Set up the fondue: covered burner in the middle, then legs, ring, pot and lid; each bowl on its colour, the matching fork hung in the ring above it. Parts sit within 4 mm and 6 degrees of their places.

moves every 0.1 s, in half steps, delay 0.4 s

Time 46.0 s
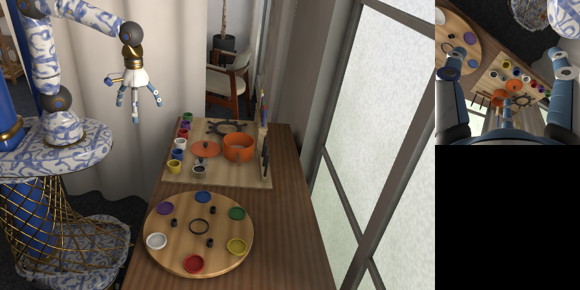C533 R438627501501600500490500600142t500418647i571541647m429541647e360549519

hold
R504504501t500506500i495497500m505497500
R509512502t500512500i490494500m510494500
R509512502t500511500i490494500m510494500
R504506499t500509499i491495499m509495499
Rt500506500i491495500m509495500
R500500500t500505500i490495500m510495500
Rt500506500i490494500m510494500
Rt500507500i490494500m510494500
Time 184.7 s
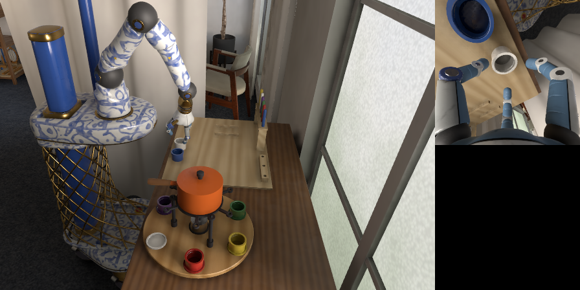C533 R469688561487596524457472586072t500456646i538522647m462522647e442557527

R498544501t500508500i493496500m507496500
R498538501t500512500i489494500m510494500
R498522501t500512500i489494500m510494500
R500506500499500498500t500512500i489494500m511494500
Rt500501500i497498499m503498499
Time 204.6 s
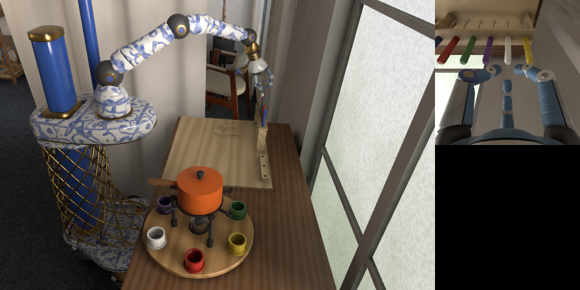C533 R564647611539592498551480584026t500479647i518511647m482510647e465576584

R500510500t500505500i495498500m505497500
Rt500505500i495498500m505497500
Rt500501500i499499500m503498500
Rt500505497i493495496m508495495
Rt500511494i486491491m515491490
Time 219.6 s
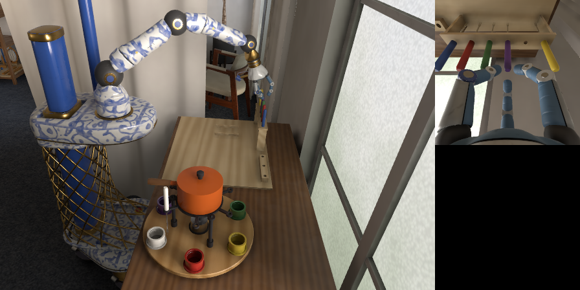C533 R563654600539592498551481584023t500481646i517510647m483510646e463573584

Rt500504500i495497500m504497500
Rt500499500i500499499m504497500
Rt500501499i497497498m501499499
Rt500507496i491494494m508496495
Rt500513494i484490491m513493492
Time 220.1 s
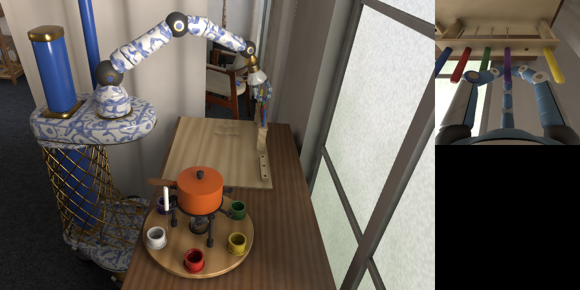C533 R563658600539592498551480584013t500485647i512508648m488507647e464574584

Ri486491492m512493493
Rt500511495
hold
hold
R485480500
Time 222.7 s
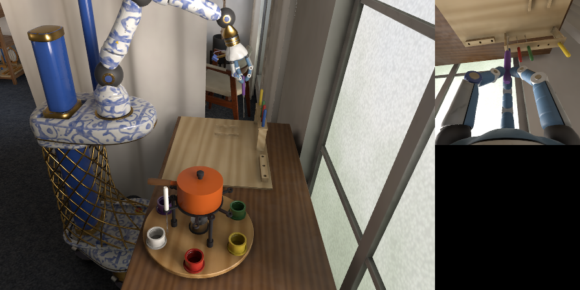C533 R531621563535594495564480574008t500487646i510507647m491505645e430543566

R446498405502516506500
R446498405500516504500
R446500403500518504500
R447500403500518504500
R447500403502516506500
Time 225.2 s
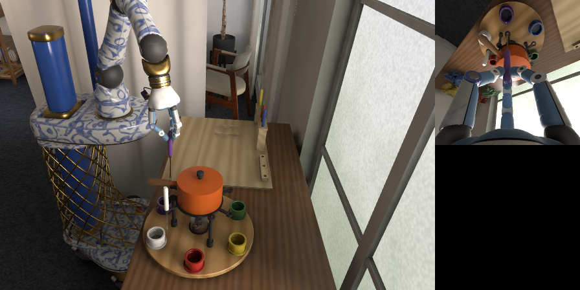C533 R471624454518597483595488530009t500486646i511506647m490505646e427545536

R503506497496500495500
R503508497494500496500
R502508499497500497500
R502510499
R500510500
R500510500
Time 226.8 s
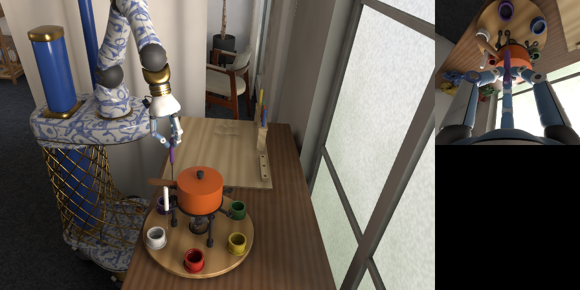C533 R472630453520596481594486530009t500486646i511506647m490506646e427546536

R499548503
R499550503
R498552501t501514493i486486490m509495495
R498554501
R499552503t501515492i486486489m510494494
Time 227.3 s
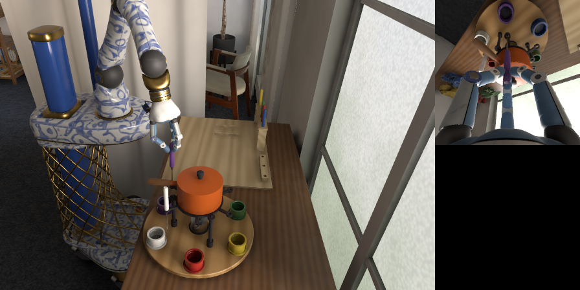C533 R472637453520596481594486530009t500486646i511506647m490506646e428547534

R499548503t501515492
R498538501t501515492i485485489m511494494
R498526501t501515492
R498514501
hold
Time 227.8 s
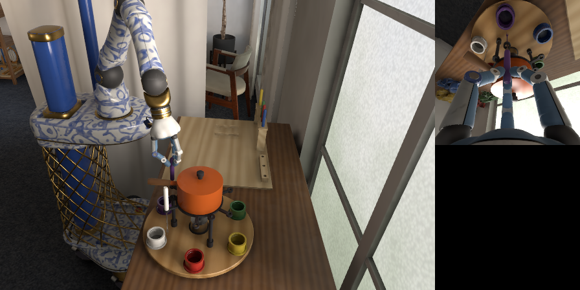C533 R472650454520596481594486530009t500486646i511506647m490505646e431550530

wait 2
Rt500508496i492492495m505497497
Rt500499500i499500500m501500500
Ri501500500m499500500
Rt500499500i501501500m499501500
Rt500499499i502501499m498501499
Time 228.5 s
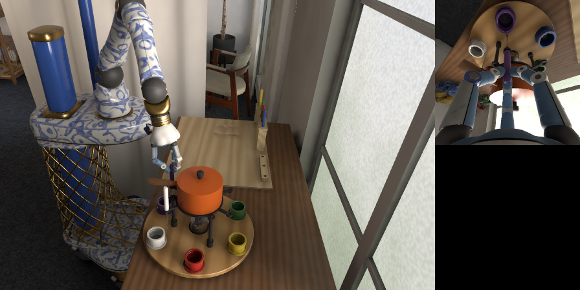C533 R471654453520596481594486530010t500486646i511507647m490506646e432550529

Rt500498499i502501499m498502499
Rt500498500m498501500
Ri503501500m498501500
R500486500t500496500i505502500m495503501
R500462500t500497500m495503501e497490519
R505444511t500497500
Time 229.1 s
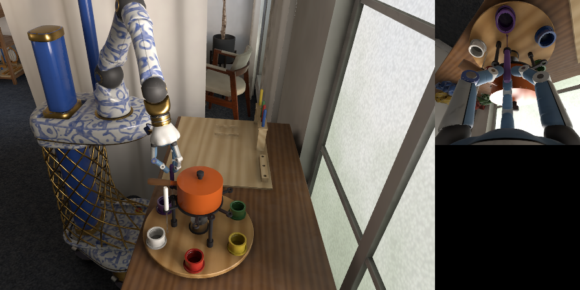C533 R471654453520596481594486530016t500483646i514508646m487507645e432550529

R514442529
R526452552500498500500m499501500
R541468578500496500500
R550482596500492500500
R552490602500490500500
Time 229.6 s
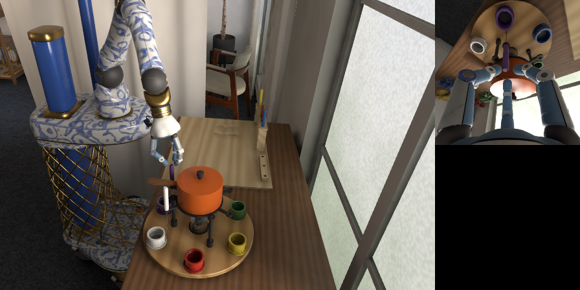C533 R473644456520596481594486530026t500479646i518510646m482510646e430547535

R551496600502488499500
R554500601502486499500
R556502600501484497500
R558502600501484497500
R557502598501484497500
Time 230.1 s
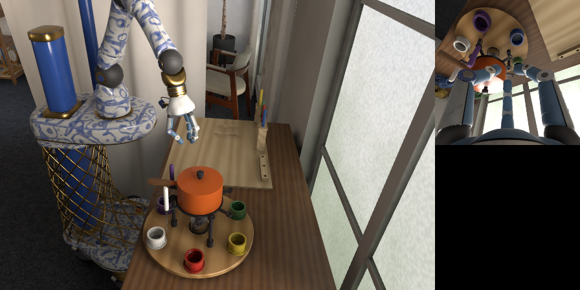C533 R485639480522596482592486537026t500479646i518510646m482511646e425542547

R556504600501484497500
R554504601501484497500
R555504598501486497500
R556504600499484498500
R556504600499484498500
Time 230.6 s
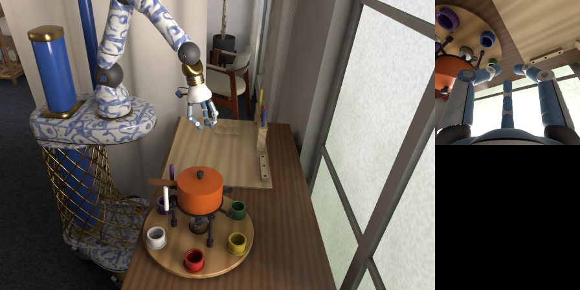C533 R500640507526595485585484550026t500479646i518510646m482511646e424540555

R555502598501484497500
R556502600501486497500
R556502600500486496500
R553502599500484496500e528514536
R556502600500484496500e531518539
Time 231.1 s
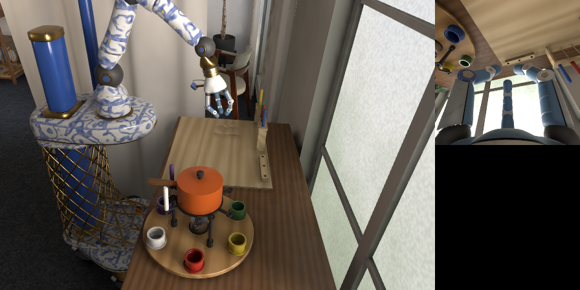C533 R514641533530595489577483561026t500479646i518510646m482511646e428542561

R557504602498484496500
R555504598498486496500
R555504598498486496500
R555504598500484496500
R555504598500484496500
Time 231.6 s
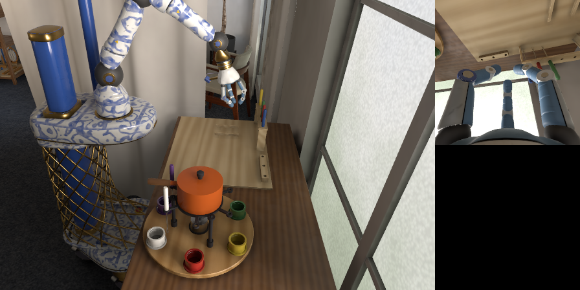C533 R529642560533594492568482571026t500479646i518510646m482511646e436546570

R556502600498486496500
R556502600498486494500
R556504600500488494500
R555504598500492496500
R558508600501494497500
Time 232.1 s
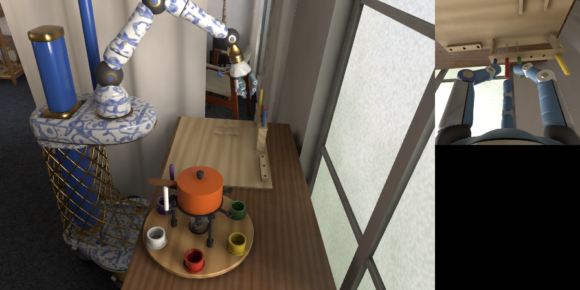C533 R544643587536593496558481579026t500479646i518510646m482511646e446555580

R561514596499496498500
R555516581
R545516564501498497500
R529512540
R513506516
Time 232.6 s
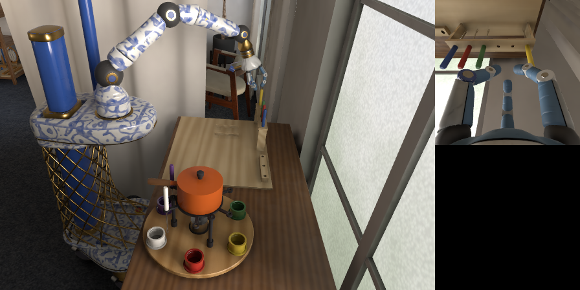C533 R559645613538592497552481584026t500479646i518510646m482511646e458571592

hold
hold
hold
R498520501
R496542502t500502500i498499500m502499500
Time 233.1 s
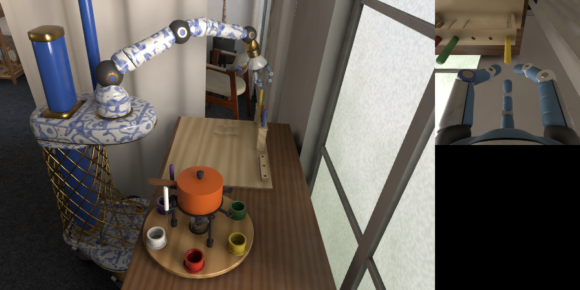C533 R565647622539592498551481584026t500479646i518510646m482511646e464584596

R496550502t500504500i496498500m503498500
R498546501m503498500
R499526498t500504500i496498500m504498500
R500508500t500504500i496498500m504498500
Rt500504500i496498500m504498500
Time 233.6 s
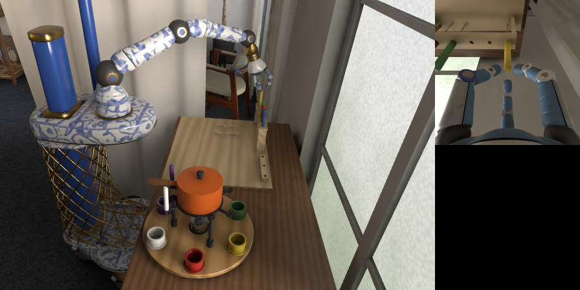C533 R565654623539592498551480584023t500480646i517510647m483510646e464584596

Rt500504500i496497500m504498500
Rt500499500i500499500m504497500
Rm504497500
Rt500506498i492495496m506496497
Rt500513495i485492492m511494493
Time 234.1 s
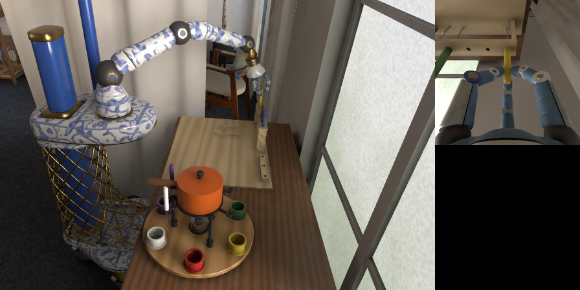C533 R564658623539592498551480584013t500485647i512508647m488507646e465585597

Rt500513494i485492491m511494492
Ri486491492
Ri487490492
Rt500510495
hold
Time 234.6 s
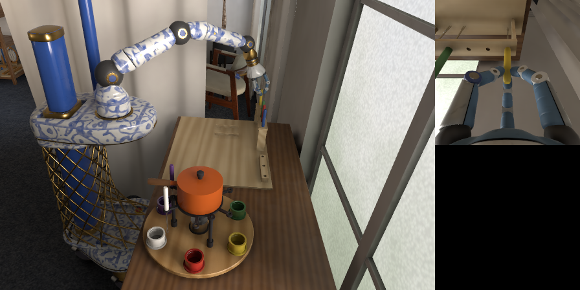C533 R564658623539592498551480584009t500487646i511508647m491506646e465585597

R497496499
R485482500
R473464502
R473442502
R479428502
R485422500i488489492m509494494
R487420499
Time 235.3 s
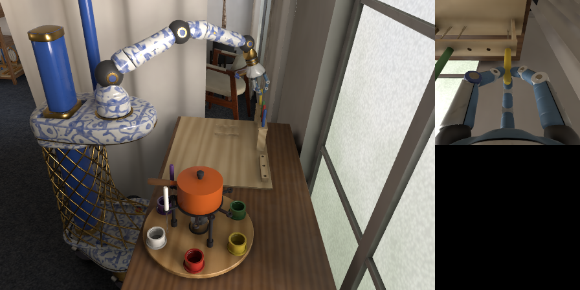C533 R562656623539592498551480584009t500487646i511508646m491506645e462580597

R487420501
R487420501
R486424502
R483430500
R473452502e474474504
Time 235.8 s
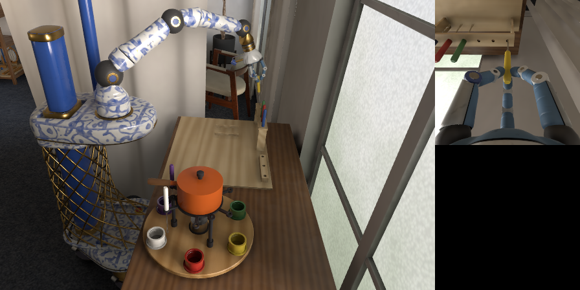C533 R558636623539592498551480584009t500486646i511507646m491505645e457572595

R462478502i488488492m509495495
R454502504
R457516500
R474514500
Rm508494495
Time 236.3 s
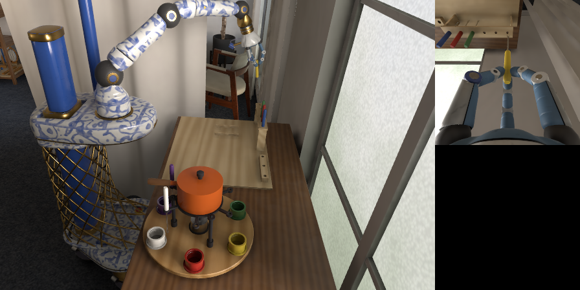C533 R552620623539592498551480584009t500486646i511507646m491505645e451565594

Ri488488492
hold
B500499500
Rt501512495m508495496 B500492500
B500479500
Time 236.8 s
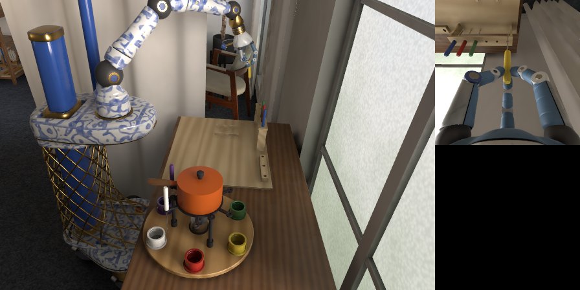C533 R545622624539592498551480584009t500486646i511507646m491505645e446560594

B500465500
B500455500
B500449500
B500451500
B500457500
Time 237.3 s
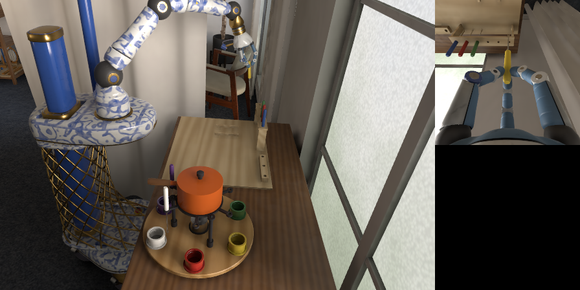C533 R545623619539592498551481584009t500486647i511507646m491505645e445560586

Rt501512493 B500467500
B500481500
hold
hold
hold
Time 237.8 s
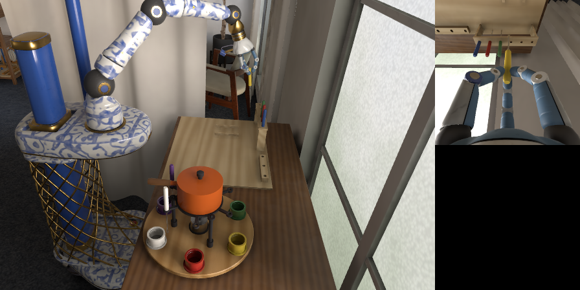C533 R543622594539592498551480584009t500486647i511507647m491505646e444560563

hold
Rt501512494i488487491m507495496
hold
hold
hold
